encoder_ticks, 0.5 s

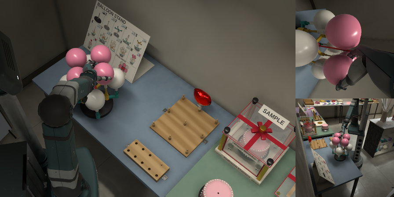R joints -74 11 126 -15 -60, 231 528 331, 65 37 -67, -47 88 3, 88, tips 3 -4 123, 18 99 125, 2 99 125. Torso joints 638. Base. Camera 243 -533 1597, 11 57 -82, 98 -18 1
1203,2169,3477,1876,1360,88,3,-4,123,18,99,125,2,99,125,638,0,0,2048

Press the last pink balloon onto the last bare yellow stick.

1204,2148,3463,1927,1357,96,11,-13,122,20,107,123,3,107,125,637,0,0,2048
